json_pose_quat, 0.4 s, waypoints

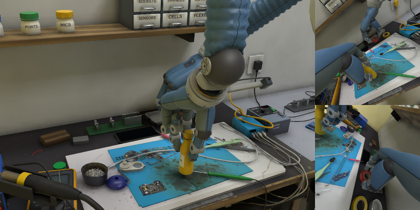R 797 59 61, 10 0 -99, 20 98 2, 53, tips 27 34 198, 41 112 200, 11 114 200, -18 66 96. L 513 191 113, 1 1 -100, -100 0 -1, 29, tips 27 -47 197, 42 -101 199, 11 -101 199, -19 -69 90. Camera -136 594 584, 82 -39 -42, -42 -91 3
{"right": {"position": [0.797, 0.059, 0.061], "rotation": [0.052, 0.100, 0.994, 0.005], "gripper": 0.053, "thumb": [0.027, 0.034, 0.198], "index": [0.041, 0.112, 0.200], "middle": [0.011, 0.114, 0.200], "ring": [-0.018, 0.066, 0.096]}, "left": {"position": [0.513, 0.191, 0.113], "rotation": [0.006, -0.709, 0.706, -0.002], "gripper": 0.029, "thumb": [0.027, -0.047, 0.197], "index": [0.042, -0.101, 0.199], "middle": [0.011, -0.101, 0.199], "ring": [-0.019, -0.069, 0.090]}}

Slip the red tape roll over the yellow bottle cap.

{"right": {"position": [0.795, 0.060, 0.073], "rotation": [0.048, 0.099, 0.994, 0.004], "gripper": 0.038, "thumb": [0.027, 0.044, 0.196], "index": [0.041, 0.108, 0.199], "middle": [0.011, 0.108, 0.198], "ring": [-0.018, 0.067, 0.091]}, "left": {"position": [0.511, 0.188, 0.093], "rotation": [-0.001, -0.707, 0.707, -0.001], "gripper": 0.015, "thumb": [0.027, -0.049, 0.197], "index": [0.042, -0.100, 0.199], "middle": [0.011, -0.100, 0.199]}}
